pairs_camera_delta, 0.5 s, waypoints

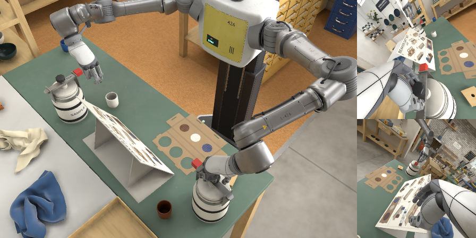R -332 -166 1254, 1 64 77, 63 60 -50, 35, tips 14 26 134, 25 77 136, 7 76 136, -11 43 71. L 124 197 1066, 2 63 77, 94 24 -23, 46, tips 14 -20 134, 25 -82 135, 7 -82 135, -11 -44 71. Base. Camera 2046, 0 -64 -77

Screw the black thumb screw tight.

R: position x=-1 y=+0 z=+0 grip=-1 thumb thumb_x=+0 thumb_y=+0 thumb_z=+0 index index_x=+1 index_y=+1 index_z=+0 ring ring_x=+0 ring_y=+0 ring_z=-1 | L: position x=-1 y=-2 z=+0 rotation rx=-0.6 ry=-24.9 rz=-28.6 thumb thumb_x=+0 thumb_y=+0 thumb_z=+0 middle middle_x=+0 middle_y=+0 middle_z=+0 ring ring_x=+0 ring_y=+0 ring_z=+0
